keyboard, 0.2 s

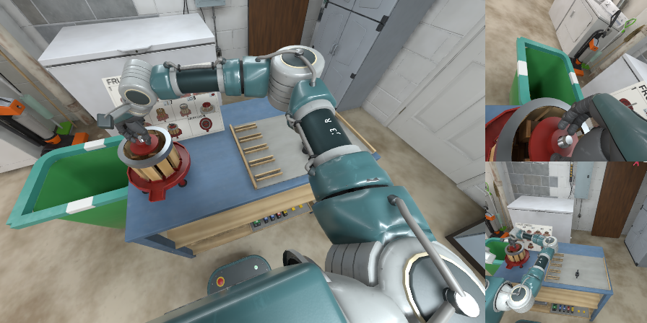R -325 384 352, -1 100 0, -95 -1 32, 33, tips 16 23 124, 24 70 126, 5 71 125, -11 42 56, -22 42 51. Base. Head -18 55. Camera 590, 0 82 57, 100 0 0

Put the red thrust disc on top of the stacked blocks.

> d7 r30 w1 e2 z8 thumb 0 -6 0 index 0 4 0 middle 0 5 0 ring 0 -1 1 little 0 -1 1
